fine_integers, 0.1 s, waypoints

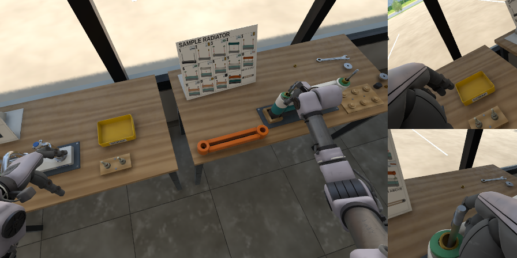R 572 -566 177, 29 29 -91, 61 -79 -6, 30, tips 16 16 109, 24 77 109, 5 44 72, -11 40 64, -27 38 58. L 450 311 336, 0 -20 -98, -100 0 0, 96, tips 15 12 123, 26 -105 124, 5 -106 125, -16 -106 122, -40 -102 103. Base. Head -17 64. Camera 219 -18 874, 42 -13 -90, -30 -96 0
57198,-56614,17682,-27494,-9194,-5550,2973,1606,1568,10888,2367,7701,10923,500,4381,7201,-1137,4039,6420,-2715,3794,5777,44983,31066,33579,21192,-21165,2123,9600,1504,1198,12309,2592,-10543,12443,500,-10621,12530,-1612,-10634,12168,-3973,-10203,10318,0,0,0,-3000,11197

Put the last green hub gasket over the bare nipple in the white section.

57204,-56585,17736,-27497,-9398,-5451,3021,1507,1540,10872,2376,7790,10958,500,4383,7368,-1150,3999,6559,-2732,3753,5892,44981,31066,33573,21238,-21181,2131,9600,1500,1196,12309,2592,-10542,12444,500,-10618,12530,-1612,-10633,12168,-3972,-10202,10319,5,55,-1,-2824,11211
